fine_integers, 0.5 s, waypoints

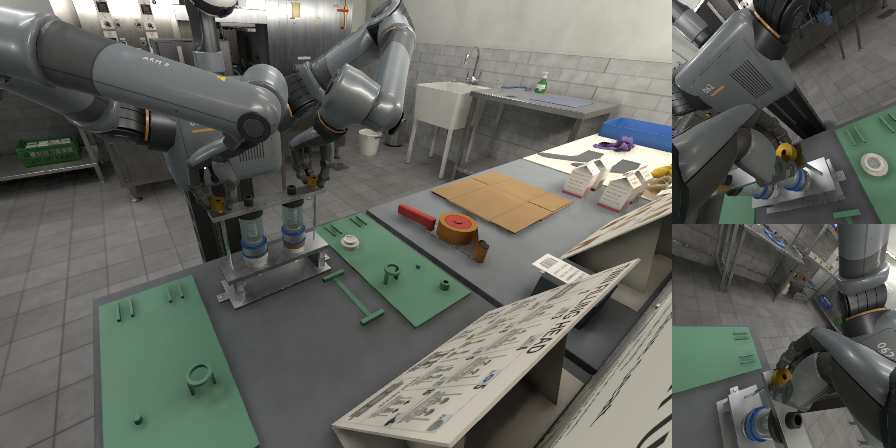R 356 -103 243, 0 0 -100, -76 -65 0, 22, tips 17 27 123, 25 66 125, 6 65 124, -13 42 57. L 357 106 243, -1 1 -100, 97 23 0, 22, tips 17 -28 123, 25 -67 125, 6 -65 124, -14 -43 56. Base. Camera 891 -209 527, -68 49 -55, 56 83 4
35562,-10346,24282,-28512,13148,76,2193,1734,2706,12314,2523,6591,12464,560,6507,12383,-1346,4194,5724,35683,10609,24266,-19472,-24505,-90,2177,1680,-2757,12307,2529,-6658,12497,560,-6511,12400,-1356,-4286,5634,0,0,0

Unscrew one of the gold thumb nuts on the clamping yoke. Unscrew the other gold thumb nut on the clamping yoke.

35420,-10219,24368,-31054,-4880,-111,756,1709,3839,12019,2435,5913,12250,560,6115,12207,-1323,4123,5765,35466,10755,24267,-2680,-31269,-79,748,1832,-3914,12021,2430,-5955,12333,560,-6043,12258,-1341,-4337,5617,-12,1,-2
